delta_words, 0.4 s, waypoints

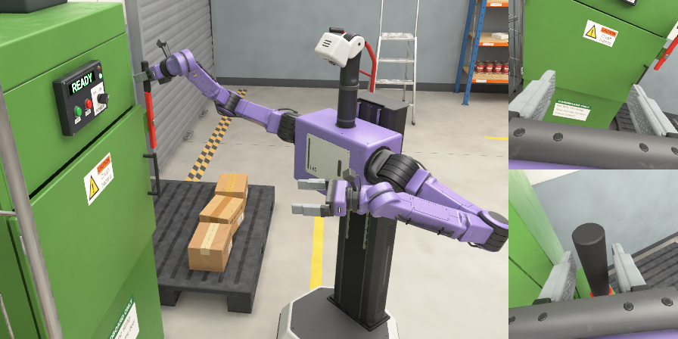R -412 476 1745, -80 35 48, 50 -3 86, 48. L 112 632 1122, -97 7 23, 22 -16 96, 94. Camera 1710, -1 44 90, 100 1 0

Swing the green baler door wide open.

R right 60 down 28 near 33 tipnear 2 ccw 6 tipright 3 open 4 L left 2 down 1 near 1 tipaway 0
